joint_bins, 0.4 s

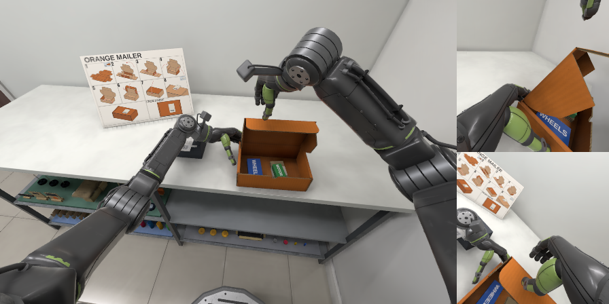R joints 78 21 -54 101 46 -92 46, 553 -32 1057, 16 5 -99, 95 28 17, 43, tips 15 17 125, 21 75 125, 4 76 125, -12 76 122, -28 78 109. L joints 47 12 -26 61 82 -71 0, 571 12 857, -41 -70 -59, -86 51 0, 96, tips 15 13 123, 21 -107 124, 3 -108 125, -13 -108 121, -28 -105 101. Torso joints 368. Base. Head 7 46. Camera 104 10 1338, 69 8 -72, 12 -99 0

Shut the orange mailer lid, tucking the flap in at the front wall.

125 129 127 130 126 130 129 114 128 128 128 128 128 128 128 128 128 128 128 128 128 128 128 128 128 128 128 128 128 128 255 128 128 128 128 128 128 128 128 128 128 128 128 128 128 128 128 128 128 128 128 128
